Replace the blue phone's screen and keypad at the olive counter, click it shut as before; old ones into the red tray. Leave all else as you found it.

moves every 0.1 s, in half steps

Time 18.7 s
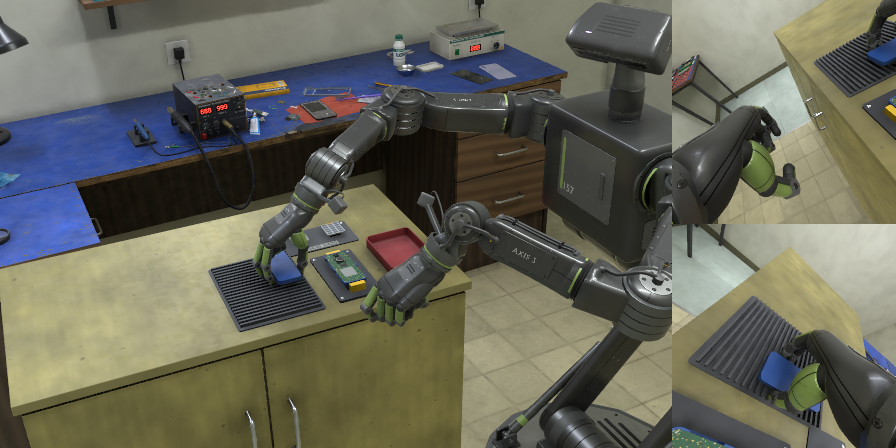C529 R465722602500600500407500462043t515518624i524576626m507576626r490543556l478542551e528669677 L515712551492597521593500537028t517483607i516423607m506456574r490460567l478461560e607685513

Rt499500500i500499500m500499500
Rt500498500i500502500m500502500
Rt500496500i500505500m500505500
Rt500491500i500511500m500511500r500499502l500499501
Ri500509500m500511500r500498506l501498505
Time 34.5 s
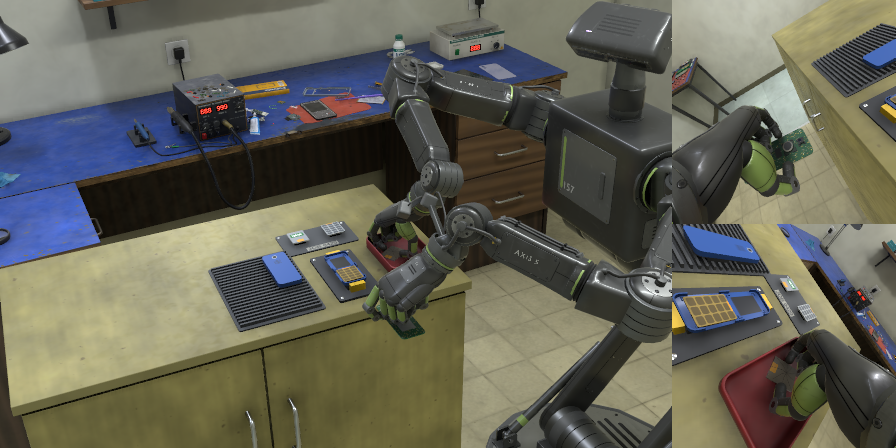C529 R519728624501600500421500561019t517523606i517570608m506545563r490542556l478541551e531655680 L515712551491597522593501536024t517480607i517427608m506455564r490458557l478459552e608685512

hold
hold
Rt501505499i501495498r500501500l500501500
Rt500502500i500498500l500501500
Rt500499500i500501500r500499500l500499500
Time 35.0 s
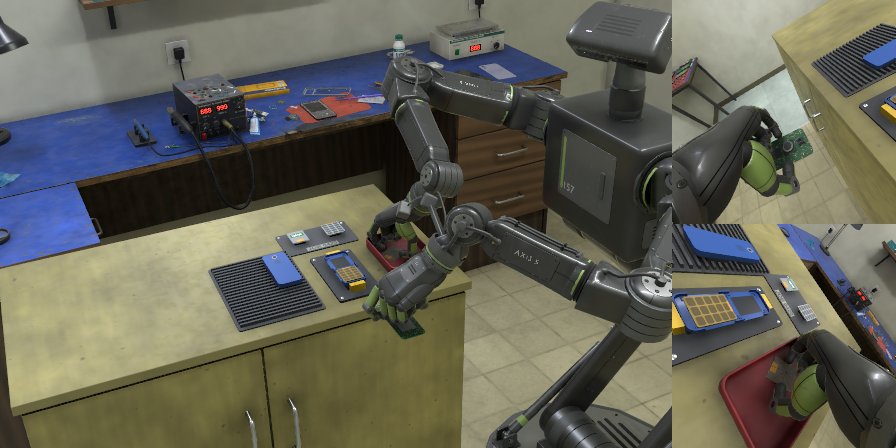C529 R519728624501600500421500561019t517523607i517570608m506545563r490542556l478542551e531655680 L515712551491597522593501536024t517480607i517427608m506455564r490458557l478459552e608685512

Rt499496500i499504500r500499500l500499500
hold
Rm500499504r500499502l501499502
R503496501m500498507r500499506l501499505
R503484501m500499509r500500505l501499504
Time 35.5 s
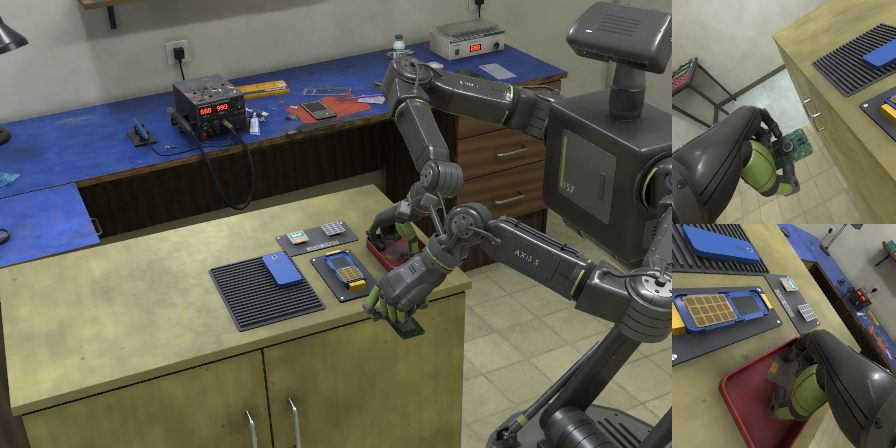C529 R519728624501600500421500561024t516519607i516574608m506544566r490540558l478540553e531655680 L515712551491597522593501536024t517480607i517427608m506455564r490458557l478459552e608685512

R501472502500498500500r500500503
R493462505498490501500m500501505r500500502l500500502
R482460509496480501500r500500502
R460466519492472501500r500500502
R442476526492466501500r500500502l500500502
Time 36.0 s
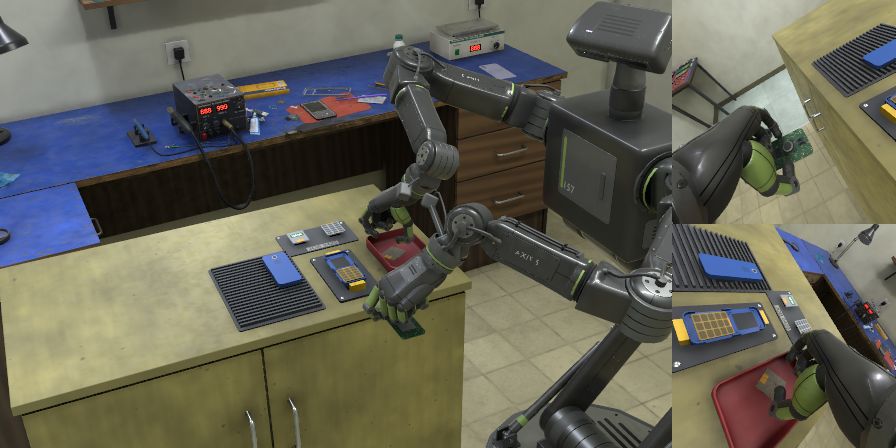C529 R516720625500600498415501553024t516519607i516574608m506544574r490541563l478539557e532651688 L515712551491597522593501536024t517480607i517427608m506455564r490458557l478459552e608685512

R428486530492464501500r500500502
R422492532490462502500r500500502
R420496532490462502500r500500502l501500501
R420498532491464504500
R421500530491464504500l501500501
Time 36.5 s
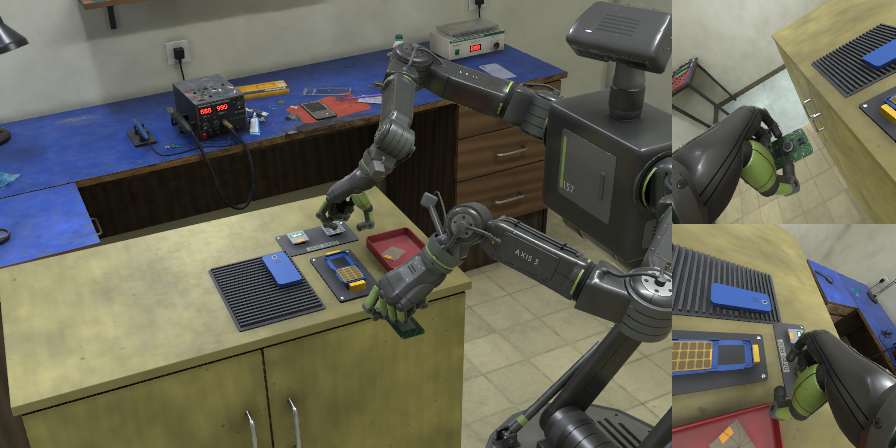C529 R494718633502599490402504518025t516519607i516574608m506544574r490540566l479539559e535657708 L515712552491597522593501536024t517480607i517427608m506455564r490458557l478459552e608685512

R421500530491464504500
R424502531493464503500e512520536
R428504530493464503500
R438506523490464502500
R453510518490464502500
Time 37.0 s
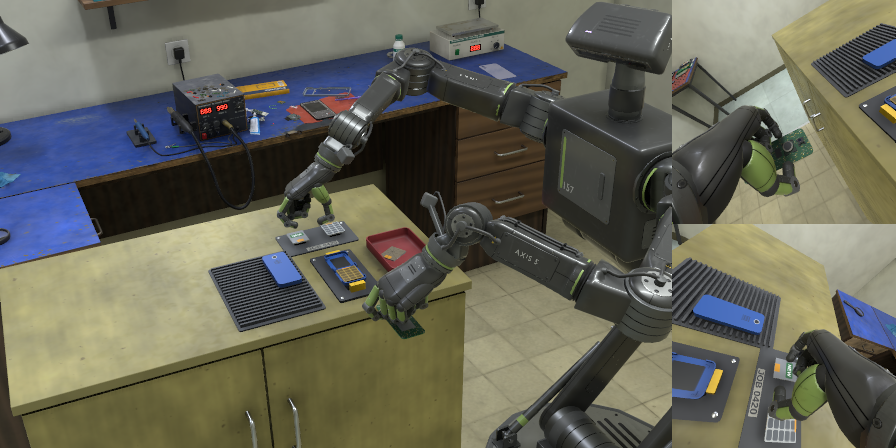C529 R474719640506598483401503485025t516519607i516574608m506544574r490540566l479539559e537663717 L515712552491597522593501536024t517480607i517427608m506455564r490458557l478459552e608686512

R468514512491464504500
R481514507493468503500
R491508505494480502500
hold
hold
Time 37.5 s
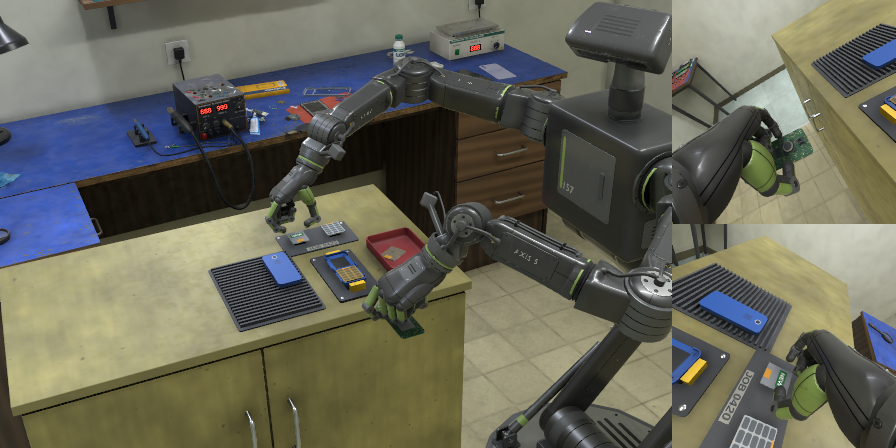C529 R469722642509597479407501463025t516519607i516574608m506544574r490540566l479539559e537668719 L515712552491597522593501536024t517480607i517427608m506455564r490458557l478459552e608686512

hold
R504498499
R504500499
R506506498
R506514498
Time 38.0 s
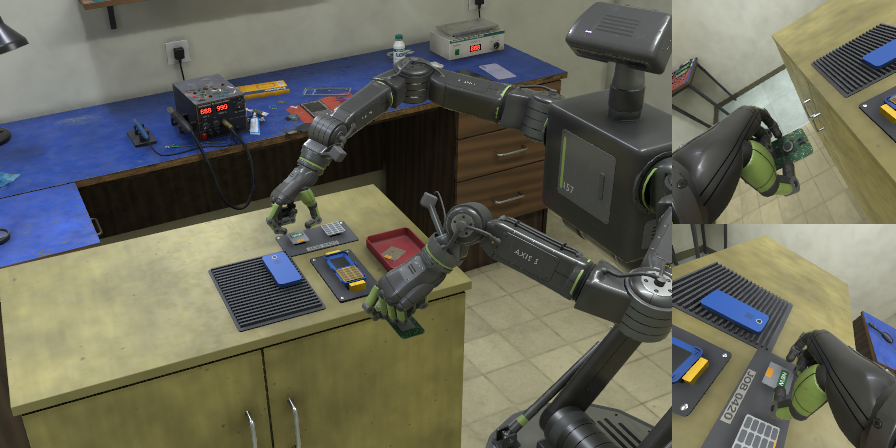C529 R469724642509597479407501463025t516519607i516574608m506544574r490540566l479539559e537668719 L515712552491597522593501536024t517480607i517427608m506455564r490458557l478459552e608685512

R506516500
R504512500
R502508499
R502504499
R502502499
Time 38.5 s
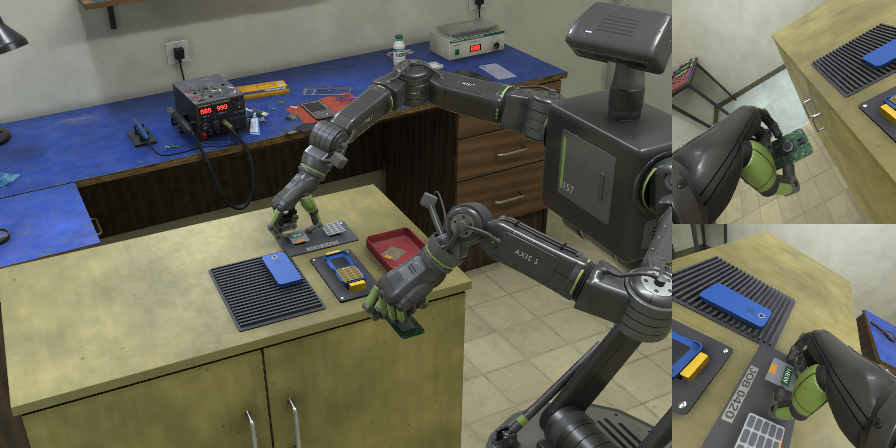C529 R469727642509597479407501463025t516519607i516574608m506544574r490540566l479539559e537670719 L515712552491597522593501536024t517480607i517427608m506455564r490458557l478459552e608686512

hold
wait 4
R504496499
hold
Lt499496499m500500501
hold
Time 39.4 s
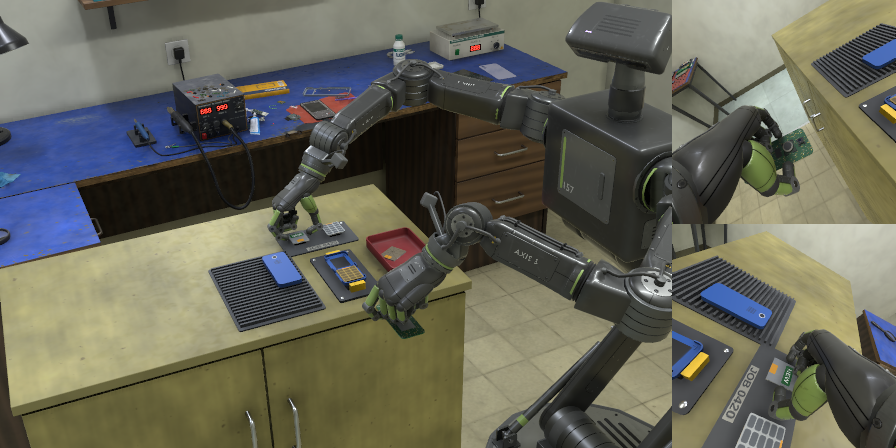C529 R469727641509597479407501463025t516519607i516574608m506544574r490540566l479539559e537670719 L515712552491597522593501536024t516480607i517427608m506455564r490458557l478459552e608686512

hold
Rt501504500i501495500
hold
Ri501495500
Rt500504500i500495500
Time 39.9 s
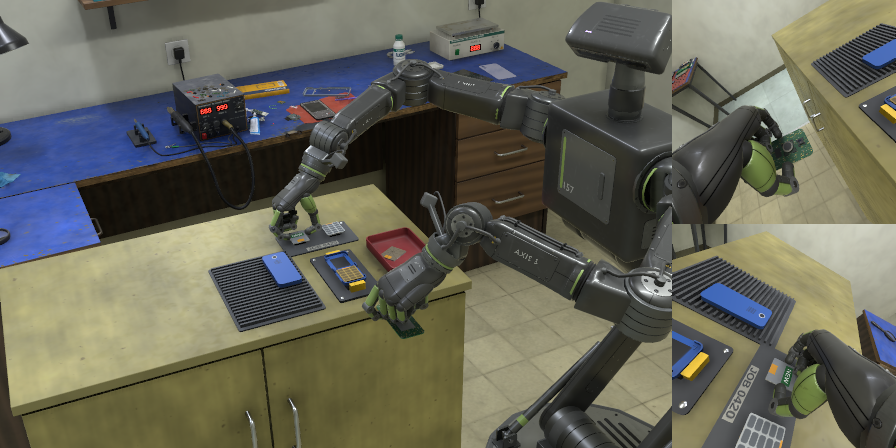C529 R469727642509597479407501463019t517523607i517569608m506544574r490540566l479539559e537670719 L515712552491597522593501536024t516480607i517427608m506455565r490458557l478459552e608686512

Rt500499499i500499499
Rt499502499i500497499m500500499r500500499l500500499
Rt500504498i501495498m500500497r500500497l500500497
Rt500506498i501494498
Rt500507498i501493498m500500497r500500497
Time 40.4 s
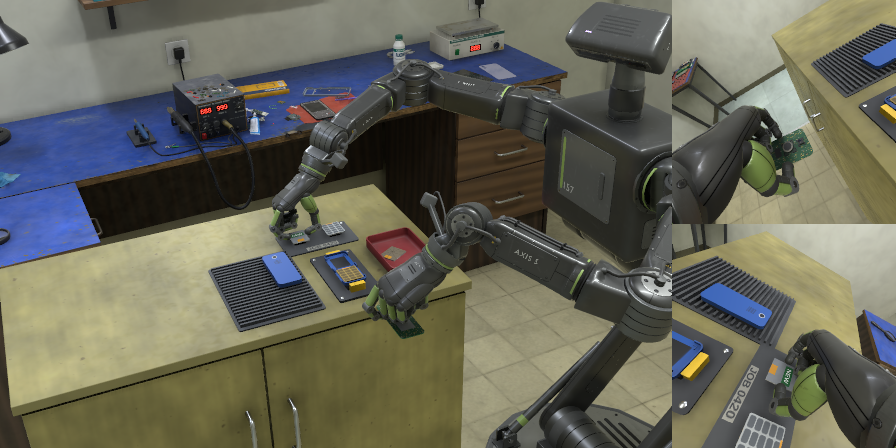C529 R469727642509597479407501463019t517523607i517569608m506544571r490540564l479539557e537670719 L515712552491597522593501536024t516480607i517427608m506455565r490458557l478459552e608686512

Rt500507498m500500497r500500497l501501498
R502494499i501492497m500500497l501501498
R504488499m500500497r500500497l501501498
R505478496m500500497r500500497l500500498
R509472495
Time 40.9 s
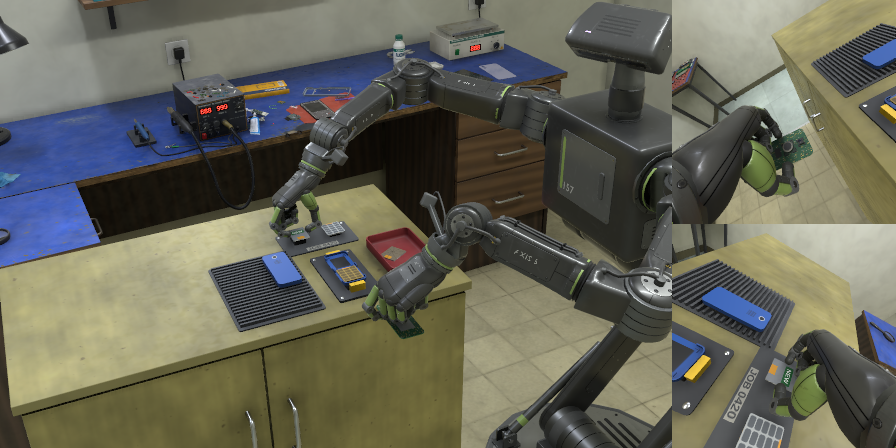C529 R470724641509597479407501463019t517523607i517569608m506544567r490540560l479540554e537669719 L515712552491597522593501536024t516480607i517427608m506455565r490458557l478459552e608686512

R515468484m500500497r500501497l500500498
R525470469
R537476452e491478478
R551482436m500501498r499501499l500501499
R560490426502498499500
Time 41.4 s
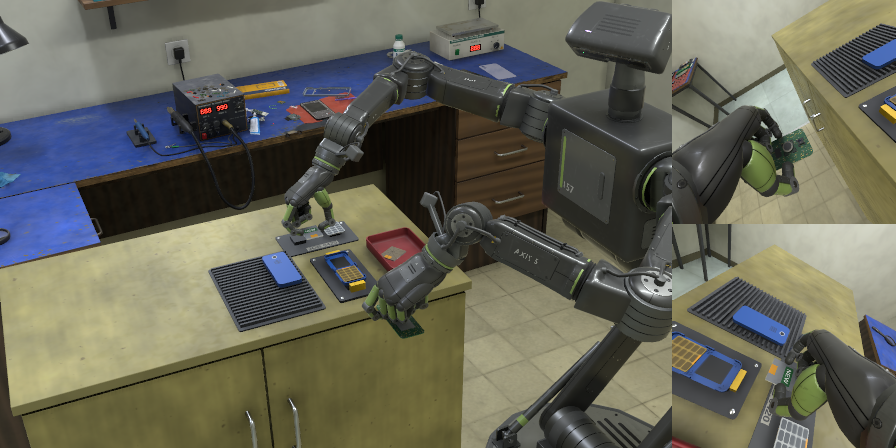C529 R479718629509597479407501463019t517523607i517569608m506545563r490542557l479541552e536664716 L515712552491597522593501536024t516480607i517427608m506455565r490458557l478459552e608685512

R561498423
R554502428r500501499l500501499
R546506442
R535508457
R525512471
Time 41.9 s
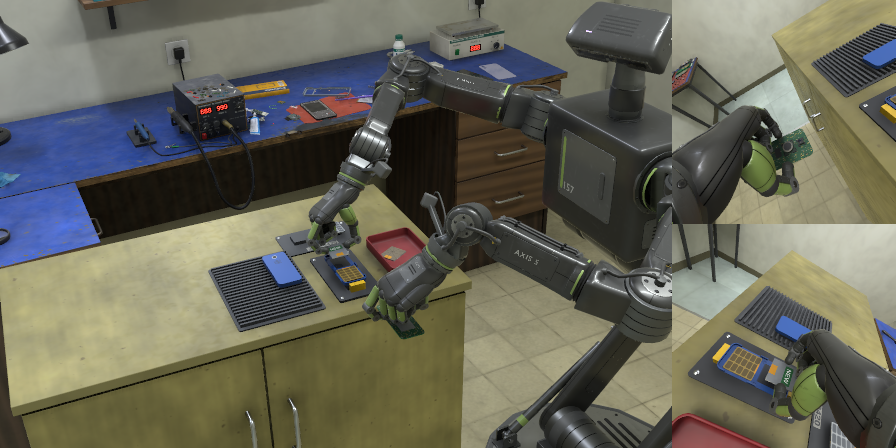C529 R490720614509598480407501462019t517523607i517569608m506545563r490543556l478542551e533662706 L515712551491597522593501536024t516480607i517427608m506455565r490458557l478459552e608685512

R515514484
R509516495e497502493
R504512499498500501500e499500496
Lt501496498
hold
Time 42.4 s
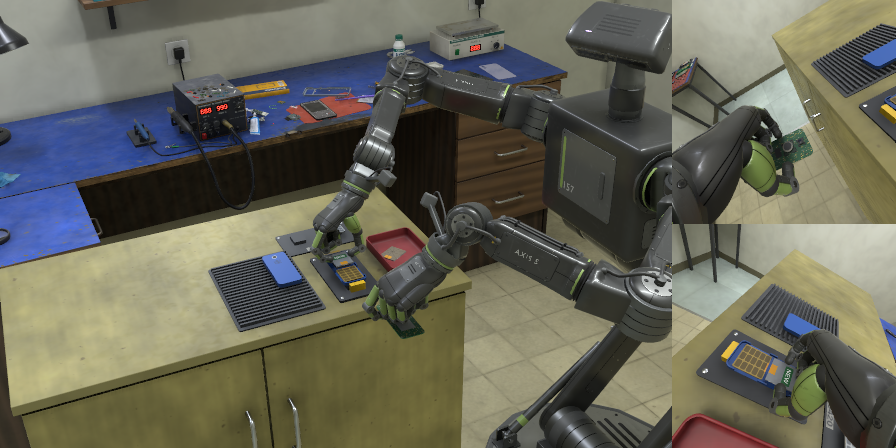C529 R492723612509597479407500462019t517523607i517569608m506545563r490543556l478542551e532663705 L515712552491597522593501536024t516480607i517427608m506455565r490458557l478459552e608685512

hold
hold
R501498502
hold
R501498502
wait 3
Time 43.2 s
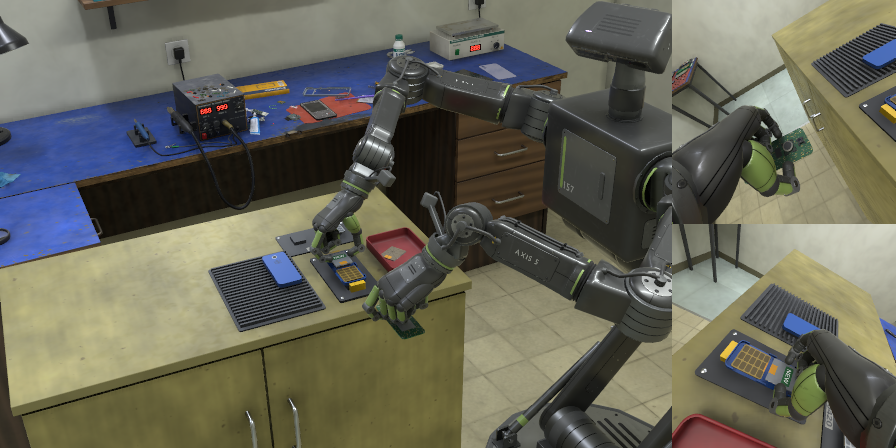C529 R492723612509597479407500462019t517523607i517569608m506545563r490543556l478542551e532663705 L515712551491597522593501536024t517480607i517427608m506455565r490458557l478459552e608685512

R503502501
R501506502
R501506502
R502504499
hold
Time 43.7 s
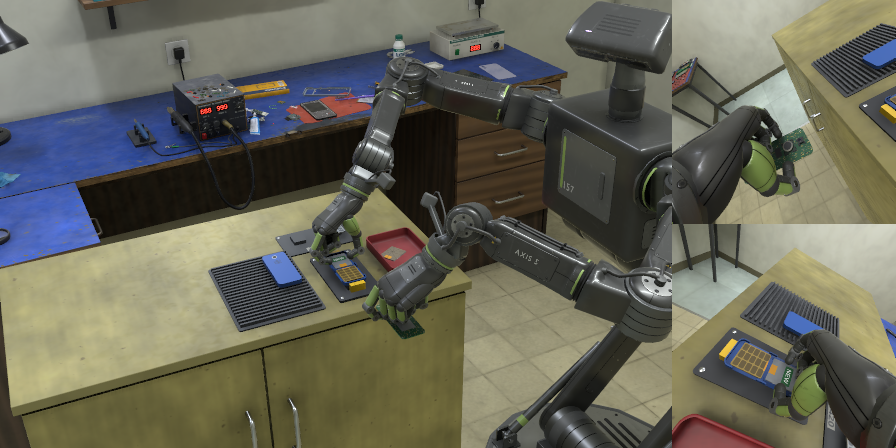C529 R491725612509597479407500462019t517523607i517569608m506545563r490543556l478542551e532664705 L515712552491597522593501536024t517480607i517427608m506455565r490458557l478459552e608685512

hold
R503498501
hold
Rt500505498i501494498
Rt500502499i500498499
Rt500499500i500501500
Rt500496500i500503500
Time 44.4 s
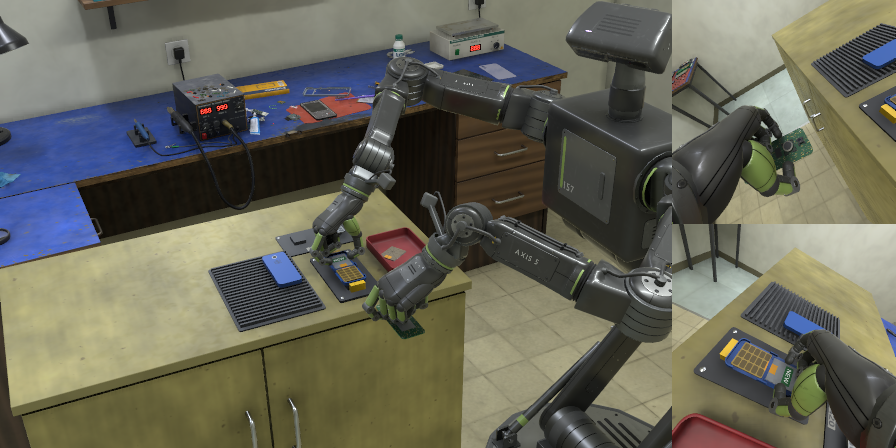C529 R492725612509597479407500462020t517522607i517569608m506545563r490543556l478542551e532664705 L515712552491597522593501536024t517480607i517427608m506455565r490458557l478459552e608685512

Rt499496500
Rt500498500i500504500m500499503r500499502l500499502
Rt500501500m500499506r500499504l500499503
R503490501
R503480501t500501499m500500506l501498503
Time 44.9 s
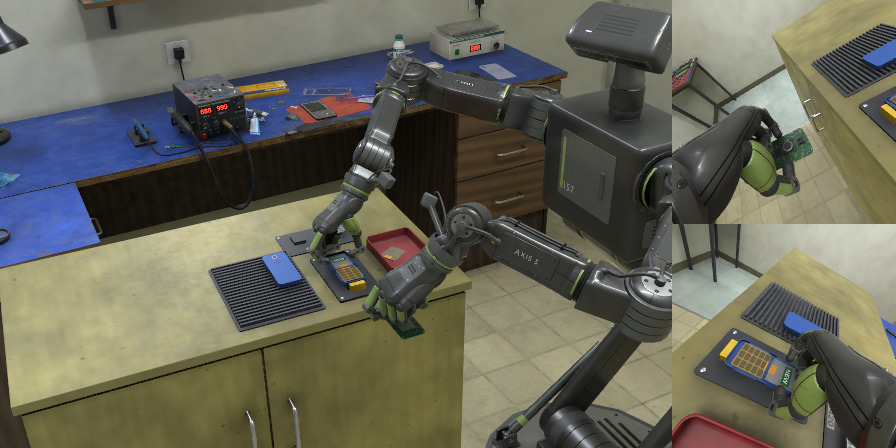C529 R492724612509597479407500462024t517520607i517573608m506544568r490541560l478541554e532663705 L515712552491597522593501536024t517480607i517427608m506455565r490458557l478459552e608685512

R502474499m500500505r500498504l501499503
R502474499m500500505
R503482501i500499500r500498503l500500502
Rr500500502l500500502
Rr500500502
Rl500500502
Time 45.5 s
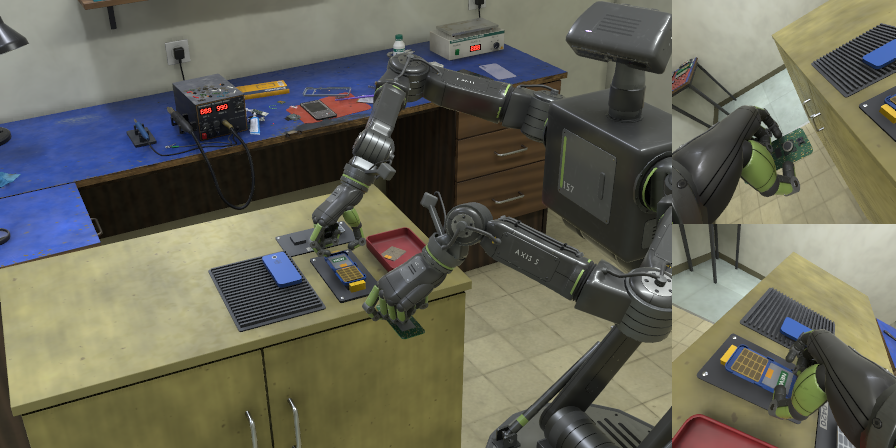C529 R492720612509597479407500462023t517521606i517573608m506544574r490539565l478540558e533662705 L515712552491597522593501536024t517480607i517427608m506455565r490458557l478459552e608685512

R501498497t499499500i499502499r500501502
R507498485508500503500
R515500471515500505500t500499500l501499501
R519502459517500506500
R521504454517500506500
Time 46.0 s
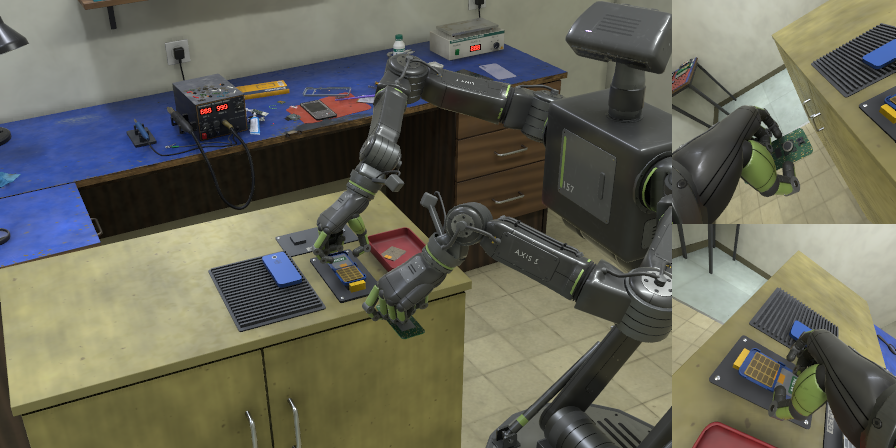C529 R494721606506599489407501462025t516520606i516575607m506544574r490540566l479539560e531659697 L515712551491597522593501536024t517480607i517427608m506455565r490458557l478459552e608685512

R519506461518500508500
R515510473516500509500
R508512486511500507500
R503514497507500502500
R503512501
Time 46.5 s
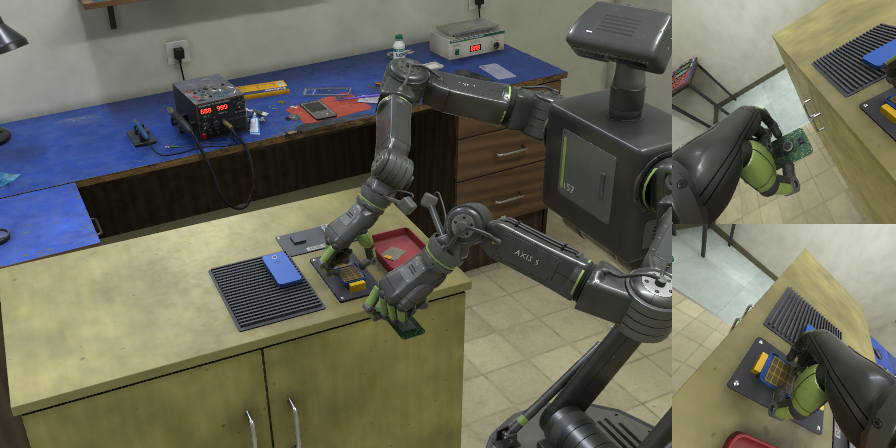C529 R496724601501600500407501462025t516520606i516575607m506544574r490540566l479539560e530658685 L515712551491597522593501536024t517480607i517427608m506455565r490458557l478459552e608685512

R503508501 Lt499496500i501506498
hold
R503500501
hold
hold
Rt500504500
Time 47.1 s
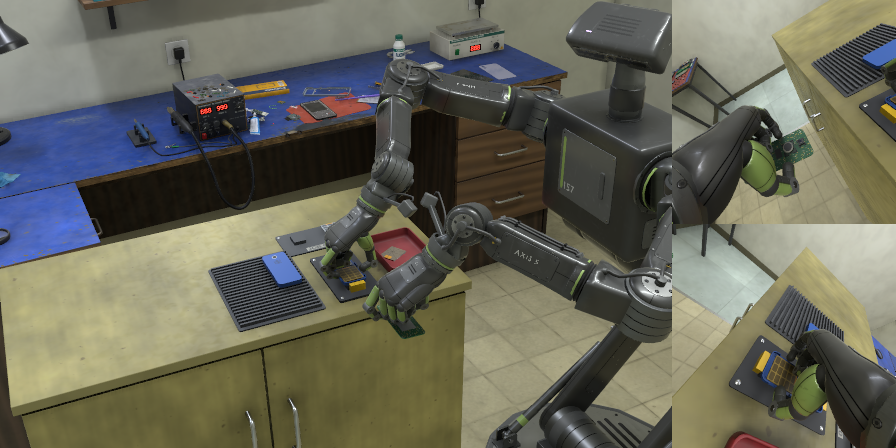C529 R496725601501600500407501462025t516520606i516575607m506544574r490540566l479539560e530658685 L515712551491597522593501536024t516481608i517428608m506455565r490458557l478459552e608685512

hold
R501498502501500502500
Rt500498500
Rt500500499i500497500m500500499r500500499l500500499
Rt500502499i501495499m500500497r500500497l500500497
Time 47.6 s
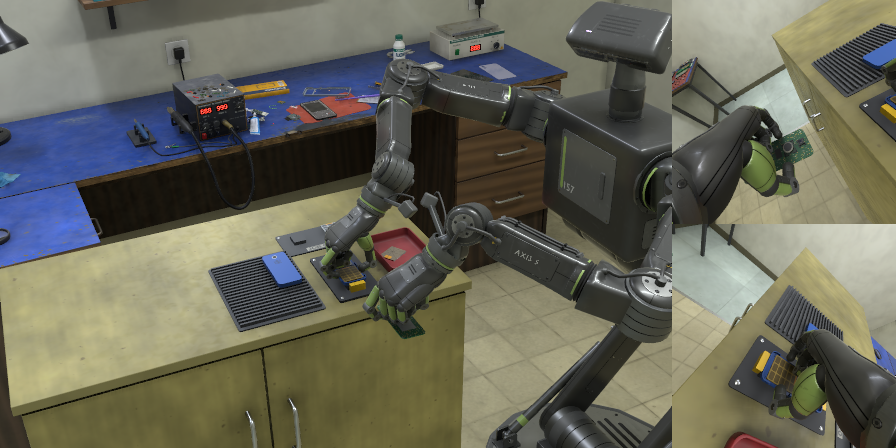C529 R496725601500600501407500462023t516521606i516574607m506544573r490540566l479539559e530658685 L515712551491597522593501536024t516481608i517428608m506455565r490458557l478459552e608685512

Rt500504499i501495499
Rm500500497r500500497l501500497
Rt501506499i501495499m500500497r500500497l501501498
Rm500500497r500500497l501501498
Rt500506499i500494499m500500497r500500497l500500498
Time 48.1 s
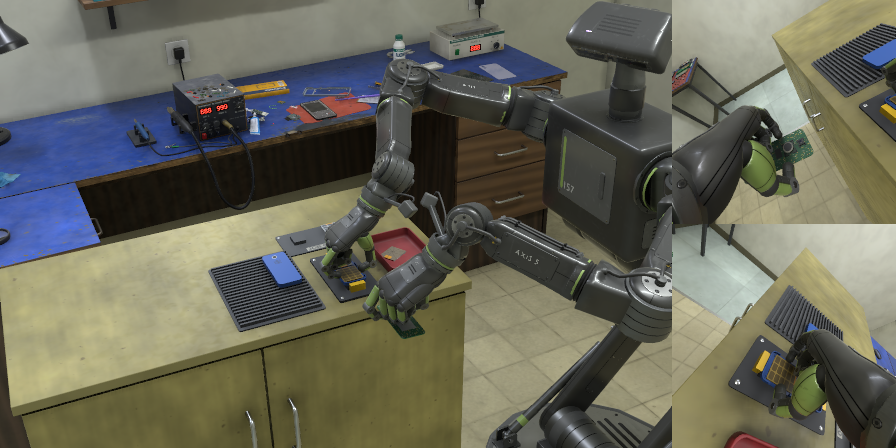C529 R496725601500600501407500462021t517522606i517572607m506544568r490540561l479540555e530658685 L515712551491597522593501536024t516481608i517428608m506455565r490458557l478459552e608685512

Rm500500497r500500497l500500498 Lt501495498
R501496502m500500497l500500498
R501490502t501507498i501494498m500500497r500501497l500501498
R503482503500506500500
R503478503500518500500m500501498l500501498
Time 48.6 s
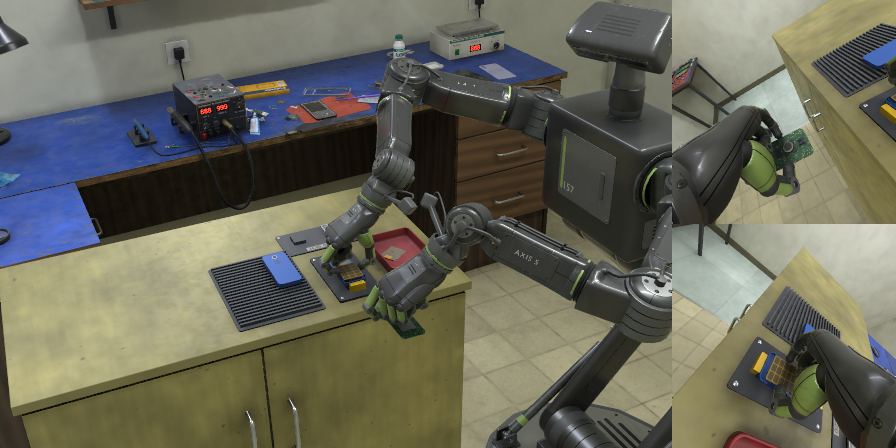C529 R496724601500600501407500464021t517522607i517572608m506544564r490541558l479541552e530657685 L515712551491597522593501536024t517481607i517428608m506455565r490458557l478459552e608685512

R508478505500528500500
R514478510500534500500r499501499l500501499e507478480
R523480515500534500500e509476484
R530482523500536500500
R541484529500536500500t500506498m500500499r500502499
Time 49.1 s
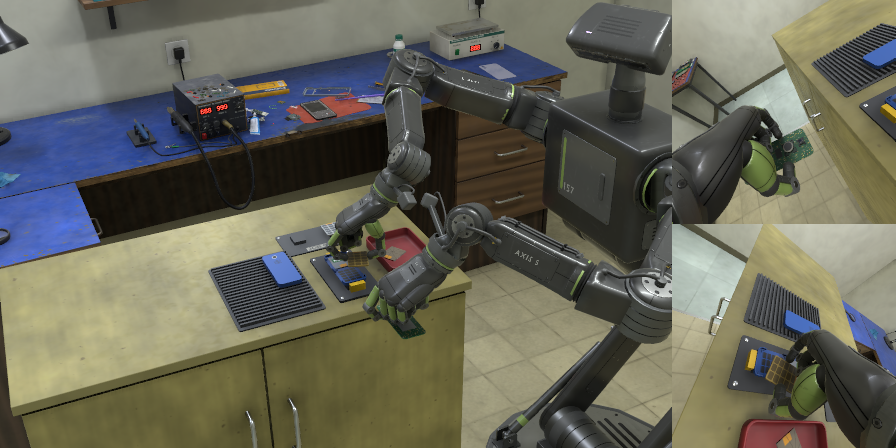C529 R501718605500600500400500497022t517522607i517572608m506545563r490542556l478542551e532652681 L515712551491597522593501536024t517481607i517428608m506455565r490458557l478459552e608686512

R550488535500536500500
R555492539502536499500
R559496542502538499500
R559498542499538498500
R553500538499536498500
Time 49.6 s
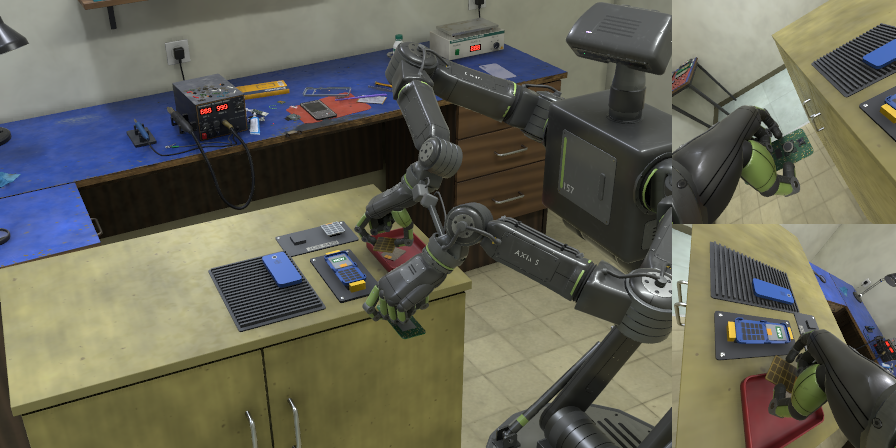C529 R516717615500600499405500530022t517522607i517572608m506545562r490543556l478542551e533648682 L515712551491597522593501536024t517481607i517428608m506455565r490458557l478459552e608686512

R544502532502536499500
R536506527502536499500
R527508520502536499500
R520512514501534497500
R512510510499526498500
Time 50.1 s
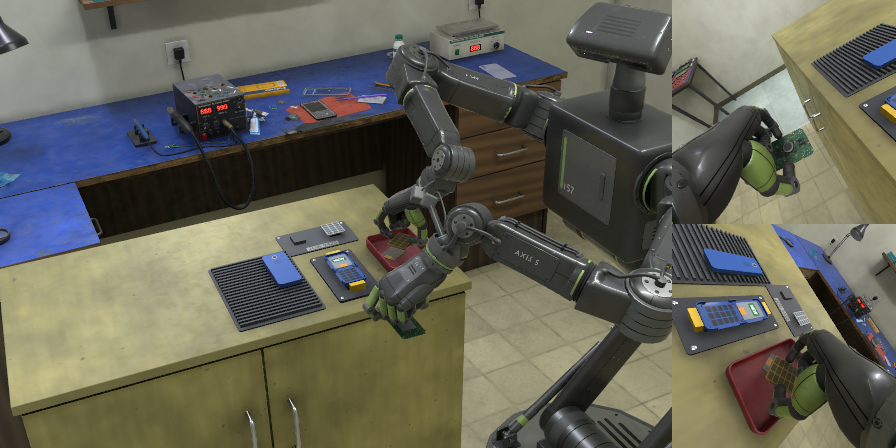C529 R523719621500600500419500559022t517522607i517572608m506545562r490543556l478542551e534648678 L515712551491597522593501536024t517481607i517428608m506455565r490458557l478459552e608686512

R507504506500512500500
hold
hold
hold
R501514502
R501528504
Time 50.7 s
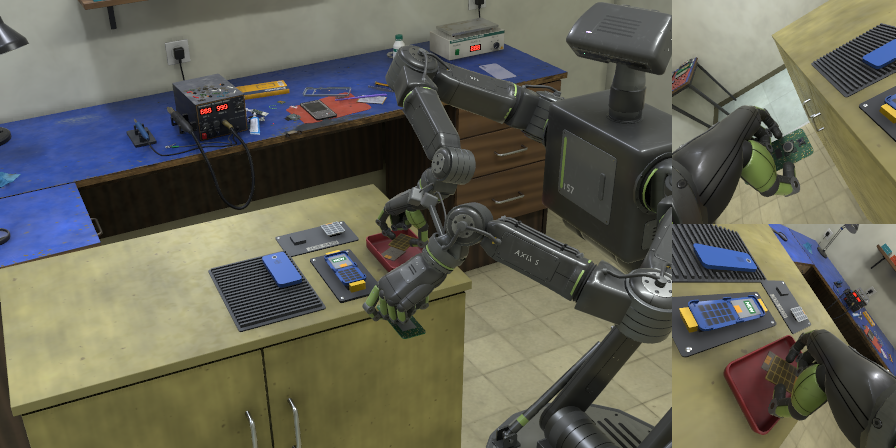C529 R524721621500600500421500561022t517522607i517572608m506545562r490543556l478542551e533649677 L515712551491597522593501536024t517481607i517428608m506455565r490458557l478459552e608686512

R501530504
R503522501
R503516501e498504494
R503512501
hold
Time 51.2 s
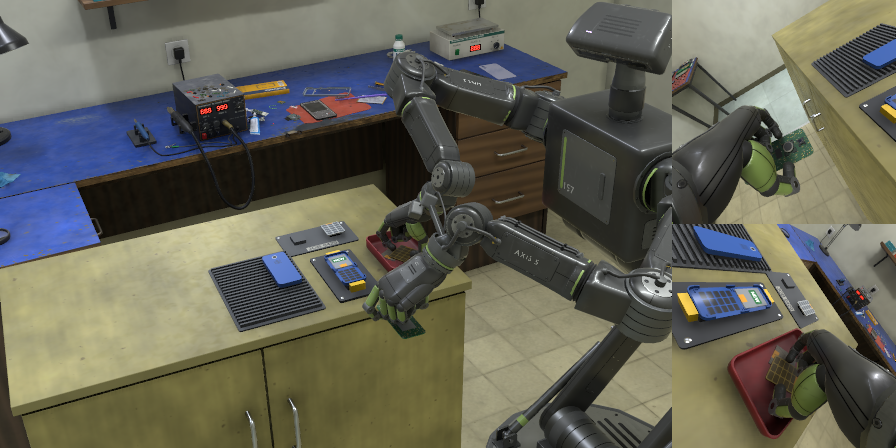C529 R524727621500600500421500561022t517522607i517572608m506545562r490543556l478542551e532651675 L515712551491597522593501536024t517481607i517428608m506455565r490458557l478459552e608685512

hold
hold
Rt499505498i501495498
Rt499502500i500498500
Rt500499500i500501500
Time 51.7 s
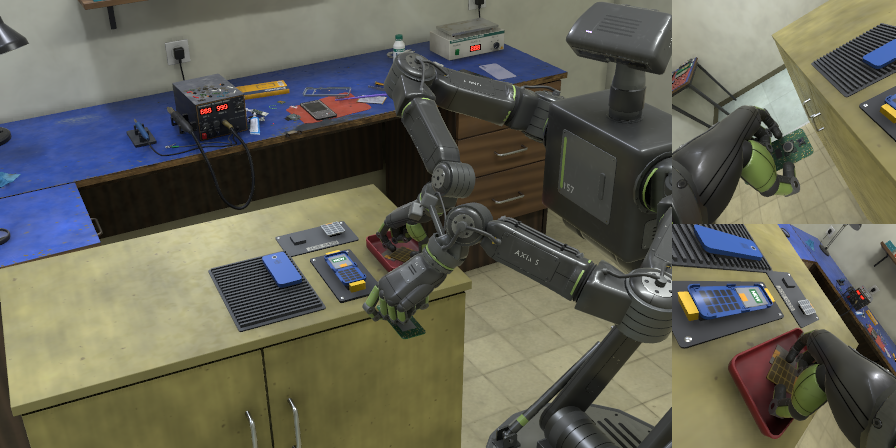C529 R524727621500600501421500561022t516522607i517572608m506545562r490543556l478542551e532652675 L515712551491597522593501536024t517481607i517428608m506455565r490458557l478459552e608685512

Rt500497500i499503500
Rt500496500i500504500
Rm500499503r500498502l500499502
Rm500498507r500499504l500499503
Rm500498508r500498507l501498506
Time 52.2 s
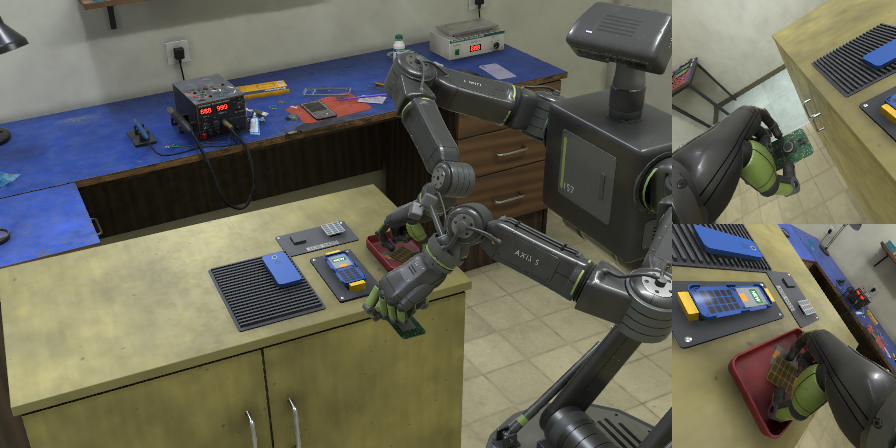C529 R524727621500600500421500561027t516518607i517576608m506544565r490542558l478541552e532652675 L515712551491597522593501536024t517481607i517428608m506455565r490458557l478459552e608685512

Rm500499507
R501486502m500501505r500500504l500500503
R500472504r500500502l500500502
R497462508496490500500m500501502r500500502l500500502
R490462512494478500500
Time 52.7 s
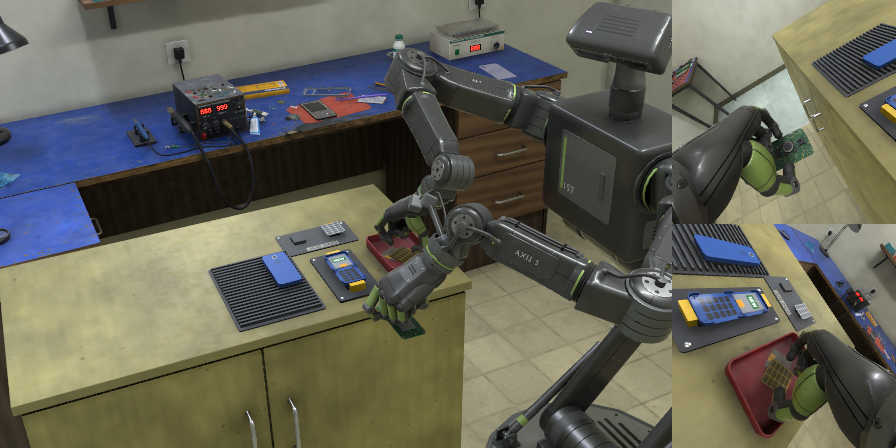C529 R523724621500600500420500561027t516518607i517576608m506544573r490541564l478540558e533649678 L515712551491597522593501536024t517481607i517428608m506455565r490458557l478459552e608685512

R473466525494470502500r500500502 Li500504499
R457476538493466503500r500499501l501500501
R447486546492464501500r500499501
R442494550492464501500
R440496551490464502500
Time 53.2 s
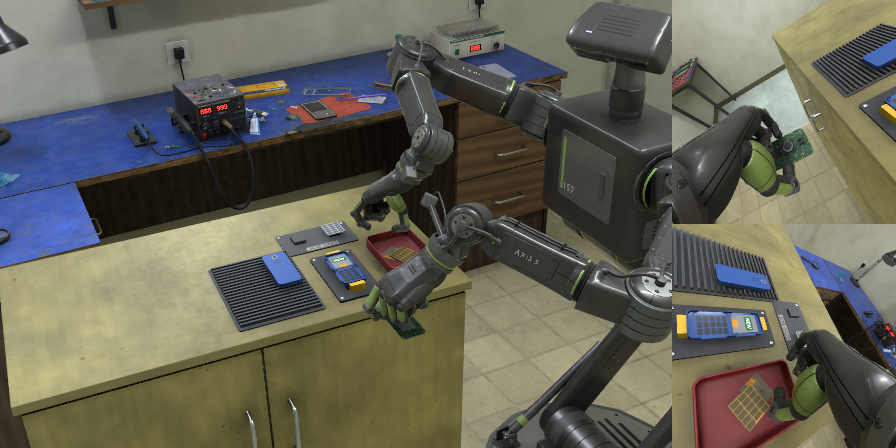C529 R512717631501600493405503532027t516518607i517576608m506544574r490540566l479540559e535650701 L515712551491597522593501536024t517481607i516427608m506455565r490458557l478459552e608685512

R440498551491462504500
R441500548493462503500e529530587
R443502547493464503500e530528574
R445502547491464504500
R450506543491464504500
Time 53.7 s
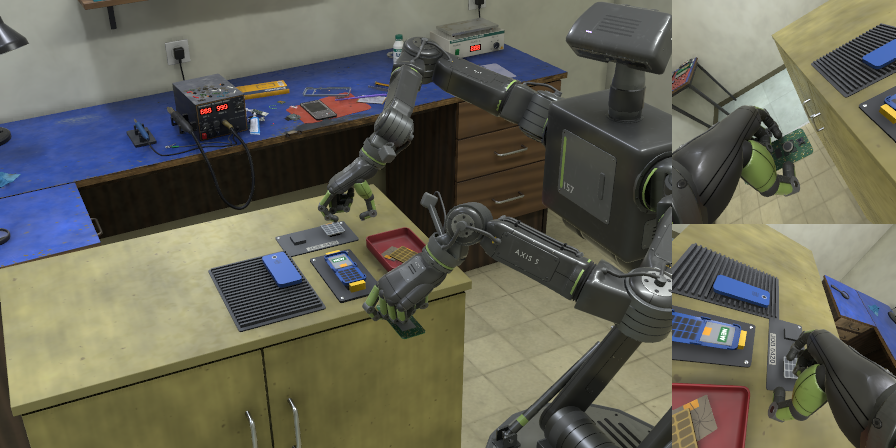C529 R496718643503599485400503497027t516518607i517576608m506544574r490540566l479540559e543659724 L515712552491597522593501536024t517481607i516427608m506455565r490458557l478459552e608685512

R460508535492464501500
R468508527492464501500
R479512517493464503500
R487516511493468503500
R496508506496480501500
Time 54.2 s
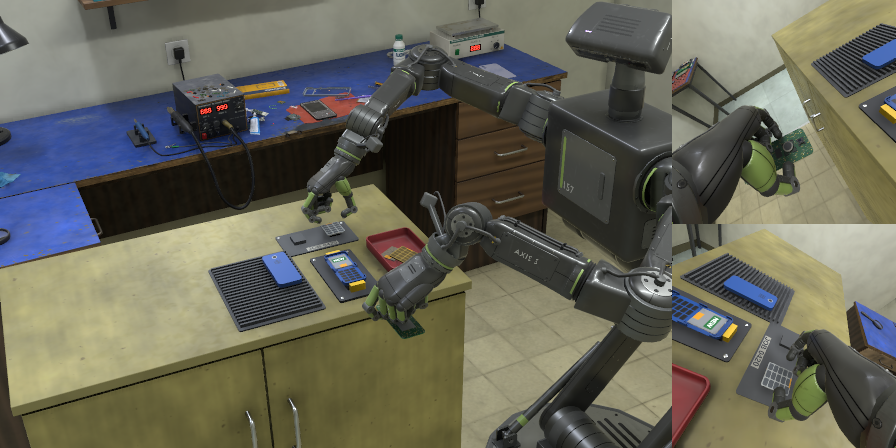C529 R488721649508598480405501468027t516518607i517576608m506544574r490540566l479540559e547666733 L515712552491597522593501536024t517481607i516427608m506455565r490458557l478459552e608686512

hold
hold
hold
hold
R502498499
R503498497
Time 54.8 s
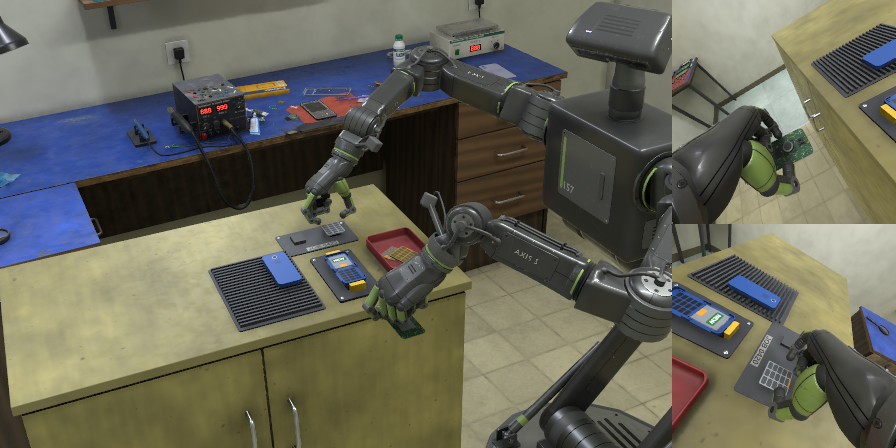C529 R487722650509597480407501462027t516518607i517576608m506544574r490540566l479540559e547667733 L515712552491597522593501536024t517481607i516427608m506455565r490458557l478459552e608686512

hold
R504498499
hold
hold
R504506500
R506514500
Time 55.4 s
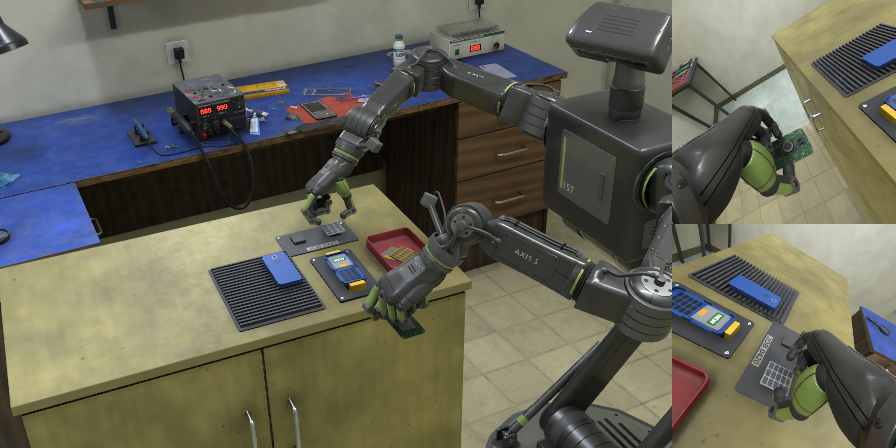C529 R487722649509597480407501462027t516518607i517576608m506544574r490540566l479540559e547667733 L515712552491597522593501536024t517481607i516427608m506455565r490458557l478459552e608686512

R506516500
R504514499
R502508499
R502506499
hold
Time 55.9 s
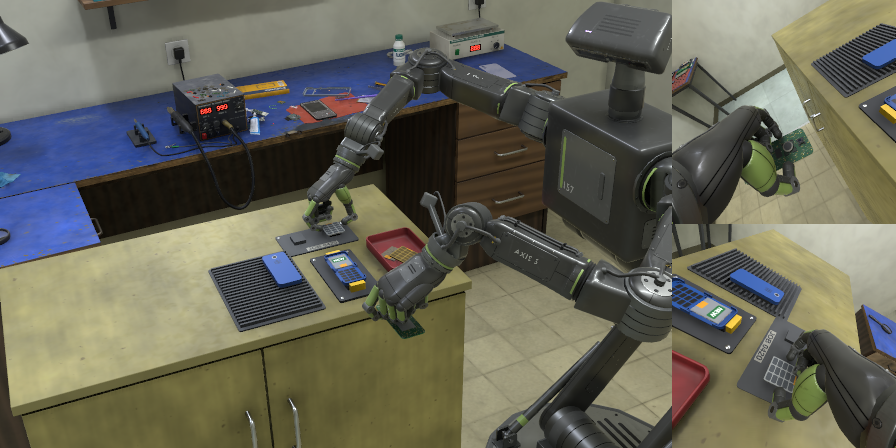C529 R488727649509597480407501462027t516518607i517576608m506544574r490540566l479540559e547668733 L515712552491597522593501536024t517481607i516427608m506455565r490458557l478459552e608686512

hold
Lt499495498i501505498
hold
Rt500505500i500495500
hold
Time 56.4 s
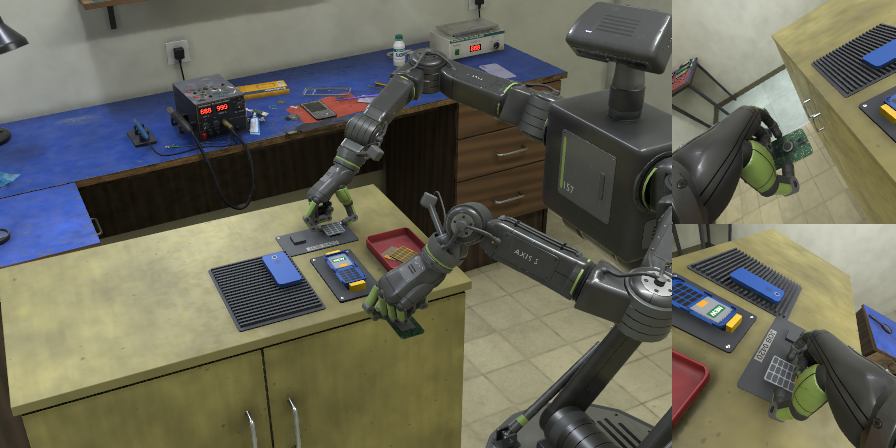C529 R488727649509597480407501462026t516518607i517575608m506544574r490540566l479540559e547668733 L515712552491597522593501536024t516480607i517427608m506455565r490458557l478459552e608686512

Ri500495500
Ri500495500
Rt500499499i500498499
Rt500502498i501496498m500500498r500500498l500500498
Rt500504498i501496498m500500497r500500497
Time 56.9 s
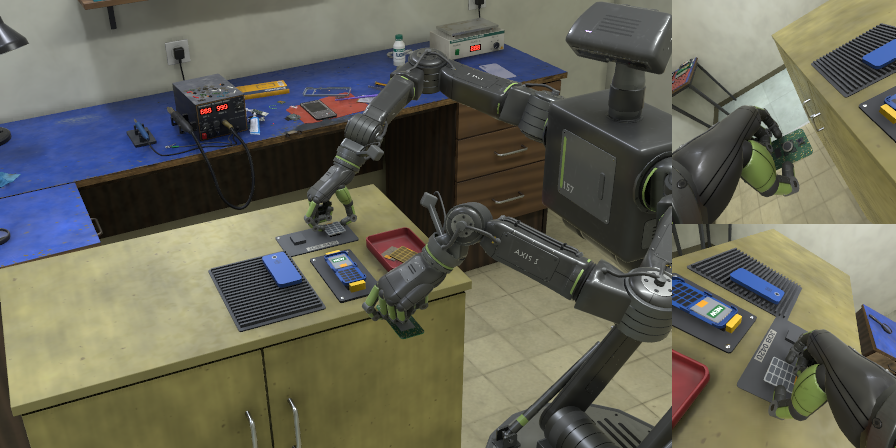C529 R488727649509597480407501463022t517521606i517571608m506544573r490540565l479540559e547668733 L515712552491597522593501536024t516480607i517427608m506455565r490458557l478459552e608686512

Rt501507498i501494498m500500497l500500497
R502496499i501492498m500500497r500500497
R502490499m500500497r500500497l501500498
R504482499t500505499i501493498m500500497l501501498
R504474494t499503499i500495498m500500497r500500497l500501498
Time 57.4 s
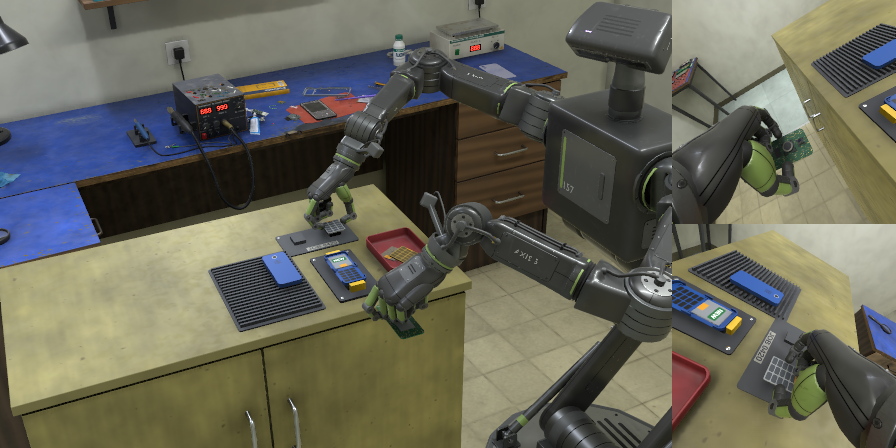C529 R488725649509597480407501463022t517521607i517571608m507544568r490540561l479540555e547668733 L515712552491597522593501536024t516480607i517427608m506455565r490458557l478459552e608686512

R505470485t499502499i500496499m500500497l500500498
R507470467r500501498l500500498e488478481
R511474449l500500499
R515478428m500500501r499502500 L502498499502500499500
R518486412
